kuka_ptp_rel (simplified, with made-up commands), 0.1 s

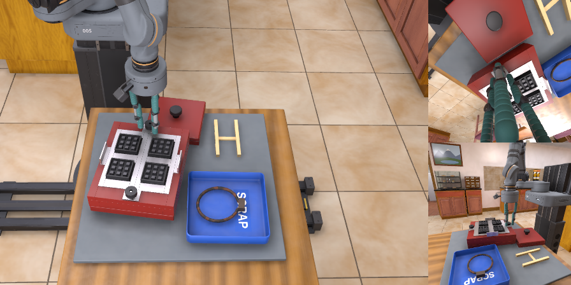R joints 37 -86 35 117 -8 32 -141, 405 158 955, 0 1 -100, -3 100 1, 35. Torso joints 845. Base. Camera 1354 246 1895, -68 6 -73, 4 100 5

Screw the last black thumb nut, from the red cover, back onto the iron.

PTP_REL {A1 -0.08, A2 0.31, A3 -0.02, A4 0.08, A5 0.37, A6 -0.08, A7 -0.92}
GRIP(19.2)
